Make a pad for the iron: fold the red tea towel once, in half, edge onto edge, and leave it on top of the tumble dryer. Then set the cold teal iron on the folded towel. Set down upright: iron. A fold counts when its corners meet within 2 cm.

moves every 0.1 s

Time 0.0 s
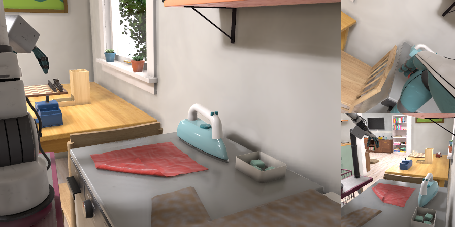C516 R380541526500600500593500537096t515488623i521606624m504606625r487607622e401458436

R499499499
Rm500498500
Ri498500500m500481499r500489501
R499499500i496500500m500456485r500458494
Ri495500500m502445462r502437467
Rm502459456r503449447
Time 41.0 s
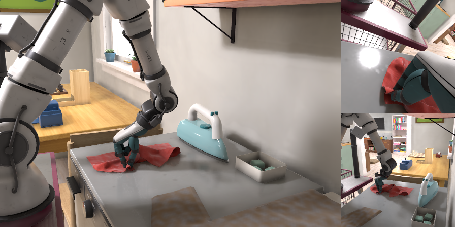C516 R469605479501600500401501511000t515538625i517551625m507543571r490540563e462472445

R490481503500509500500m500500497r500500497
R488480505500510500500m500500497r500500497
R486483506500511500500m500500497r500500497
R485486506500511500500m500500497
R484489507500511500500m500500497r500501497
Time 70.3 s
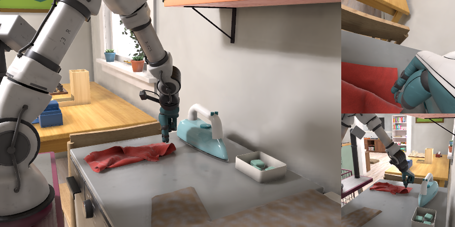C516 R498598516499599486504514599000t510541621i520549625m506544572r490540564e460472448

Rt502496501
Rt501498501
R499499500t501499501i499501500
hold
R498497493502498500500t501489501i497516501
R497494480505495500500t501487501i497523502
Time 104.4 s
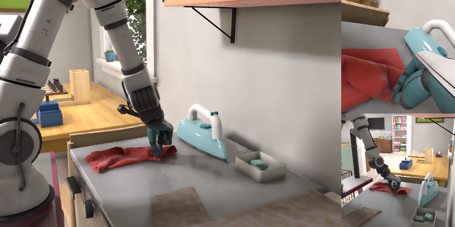C516 R493601493499600498542502591000t515537623i517553624m507545563r490543555e448465443

R500489505499494500500i501494498
R499490505499494501500
R500492504499496501500
Rt501506498
hold
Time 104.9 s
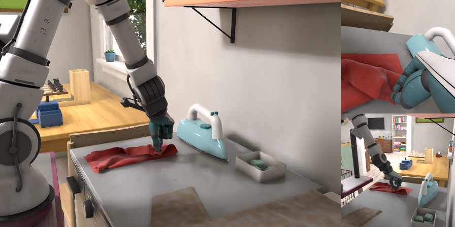C516 R493597495499600496535504594000t516537623i517553624m507545563r490543555e447464440

Rt500506498
hold
R499497502500497500500
R500494506499494500500
R502490510497491500500
R502487514496488501500
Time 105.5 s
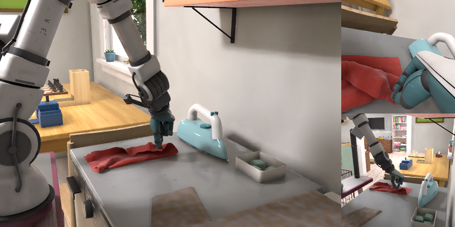C516 R494595498499600494525506597000t516537623i517553624m507545563r490543555e448464439

R503487515496486501500
R502488516495485501500
R502490517495485500500
R501493517494485500500
R501495517494486500500
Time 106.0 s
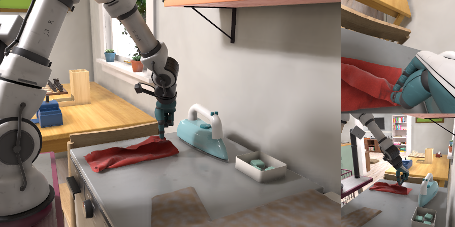C516 R496590506501599484499516599000t516537623i517553624m507545563r490543555e448465445

R500495518494486500500
R501496518494486499500
R500497520493486499500
R500499521493486499500
R500501522493486498500
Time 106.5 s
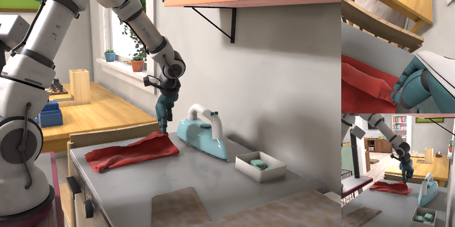C516 R497589516507596474475527593000t516537623i517553624m507545563r490543555e449470455

R499503521494486498500
R499504522494486497500
R499504520495488497500
R499503516496490498500
R499501510497493499500
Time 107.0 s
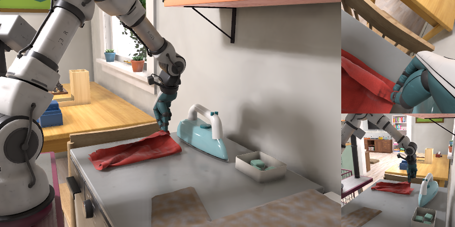C516 R497592525517593467457537583000t516537623i517553624m507545563r490543555e451476465

R499500504
R499499501
hold
hold
hold
